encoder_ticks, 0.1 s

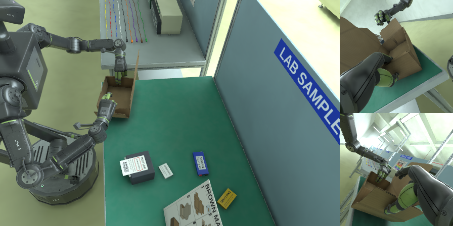R joints 27 55 -35 111 132 -42 -72, 414 -97 148, 17 72 -68, 14 66 73, 93, tips 15 -11 123, 24 98 126, 6 97 126, -10 40 66, -21 39 59. L joints 31 39 -22 83 102 -85 -74, 458 197 34, 1 -37 -93, 1 93 -37, 2, tips 14 -50 120, 23 -67 124, 7 -69 126, -10 -43 55, -22 -41 51. Torso joints 380. Base. Camera 531 -946 1117, 15 62 -77, 99 -12 10
2352,2674,1648,3314,3552,1570,1228,93,15,-11,123,24,98,126,6,97,126,-10,40,66,-21,39,59,2402,2495,1800,2994,3206,1076,1201,2,14,-50,120,23,-67,124,7,-69,126,-10,-43,55,-22,-41,51,380,0,0,2048

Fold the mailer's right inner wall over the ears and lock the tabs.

2469,2619,1564,3315,3472,1584,1341,96,16,-15,122,24,102,125,6,102,125,-10,40,66,-21,39,59,2399,2492,1789,2989,3193,1075,1195,0,21,-79,101,21,-48,118,5,-46,115,-10,-43,56,-21,-41,52,379,0,0,2048
